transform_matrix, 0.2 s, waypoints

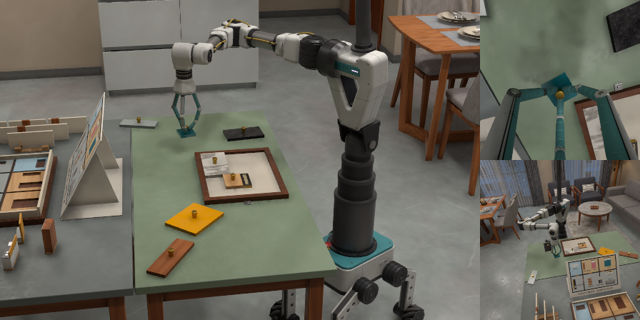R 474 -446 75, 0 0 -100, -22 97 0, 9, tips 0 -12 198, 9 6 198, -9 6 198. Base. Camera 1817 1578 1121, -56 -71 -44, -78 62 -1
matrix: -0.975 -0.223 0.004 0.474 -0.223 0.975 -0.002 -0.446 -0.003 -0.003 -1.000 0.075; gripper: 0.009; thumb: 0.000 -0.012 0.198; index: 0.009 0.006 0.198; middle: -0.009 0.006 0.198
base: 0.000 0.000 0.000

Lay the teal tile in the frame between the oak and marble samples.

matrix: -0.979 -0.205 0.001 0.466 -0.205 0.979 0.003 -0.327 -0.001 0.002 -1.000 0.075; gripper: 0.000; thumb: 0.000 -0.004 0.196; index: -0.002 -0.001 0.194; middle: 0.001 -0.001 0.194
